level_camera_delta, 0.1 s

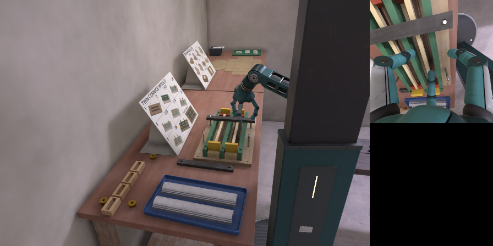R 228 585 1106, -3 100 0, 54 2 -84, 67, tips 0 -46 153, 41 23 152, -27 16 153. Base. Camera 701, -4 47 88, 100 8 0

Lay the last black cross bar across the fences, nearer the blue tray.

R499501504500500500501t500500500i500500500m500500500 B468501471
